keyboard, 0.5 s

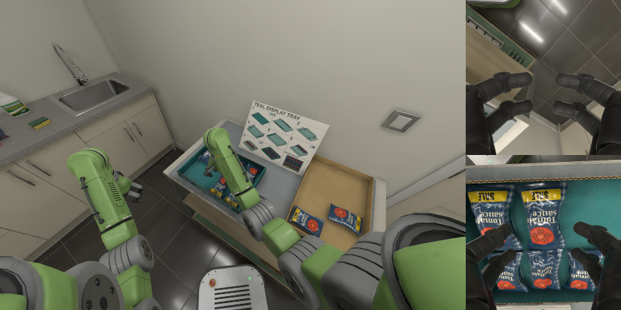R -59 641 407, 0 100 0, -83 0 55, 73, tips 19 -45 146, 18 45 147, -18 44 146, -18 -45 146. L -430 620 286, 0 100 0, -100 0 -10, 24, tips 19 20 131, 18 -20 131, -18 -20 131, -18 19 130. Base. Camera 755, 0 76 65, 100 0 0

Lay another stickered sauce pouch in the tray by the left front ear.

L> w1 B 38 71 -9.8
